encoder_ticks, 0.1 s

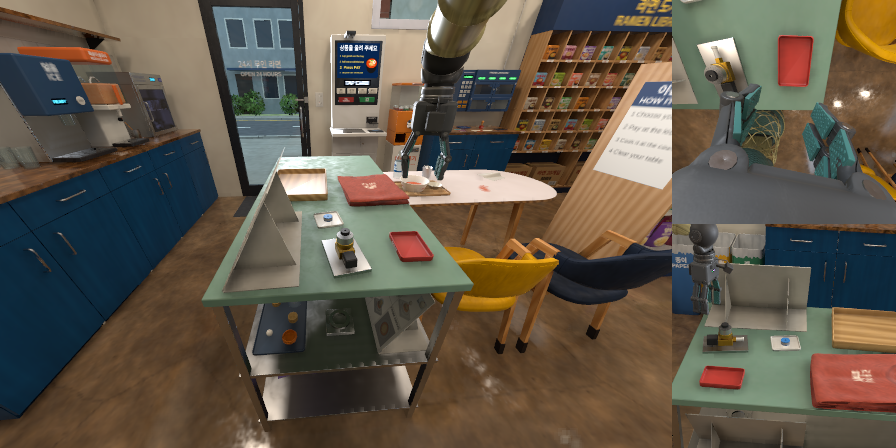R joints 167 -14 -14 97 17 -74 -3, 670 -219 274, 0 0 -100, -22 -98 1, 67. Torso joints 429. Camera 140 -1 441, 86 -1 -51, -2 -100 0
3954,1886,1892,3156,2241,1204,2014,67,429

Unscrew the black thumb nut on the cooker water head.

3956,1907,1988,3152,2208,1226,2151,67,429
